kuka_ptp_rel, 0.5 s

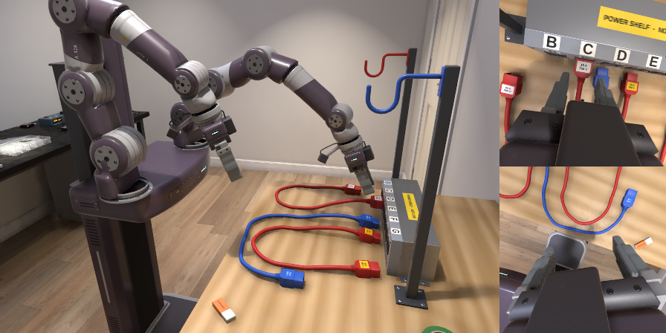R joints -7 -19 13 135 14 33 -34, 325 -129 235, 30 17 -94, 50 -87 1, 94. L joints -8 47 8 74 -8 26 15, 651 124 104, 43 1 -90, 1 -100 -1, 44. Torso joints 633. Base. Camera 604 -839 540, -29 88 -37, 95 30 -3

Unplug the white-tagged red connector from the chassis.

L: PTP_REL {A1 0.28, A2 7.17, A3 -0.34, A4 -6.03, A5 0.03, A6 -0.83, A7 -0.23}
